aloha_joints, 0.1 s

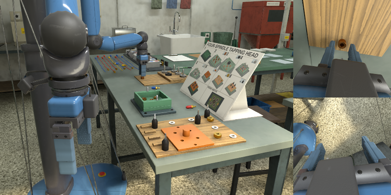R joints 70 27 79 0 -106 -70, 258 -698 156, 0 0 -100, 0 -100 0, 94. L joints 39 -8 104 0 -96 -19, 319 411 43, 0 0 -100, 34 -94 0, 36. Torso joints 770. Base. Camera 412 -1112 415, -4 94 -33, 100 4 0
[0.685, -0.133, 1.812, -0.002, -1.676, -0.334, 0.38, 1.218, 0.474, 1.374, 0.000, -1.848, -1.218, 1.00, 0.770, 0.000, 0.000, 0.000]

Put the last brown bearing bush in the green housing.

[0.685, -0.133, 1.775, -0.002, -1.641, -0.333, 0.38, 1.218, 0.474, 1.374, 0.000, -1.848, -1.218, 1.00, 0.770, 0.000, 0.000, 0.000]
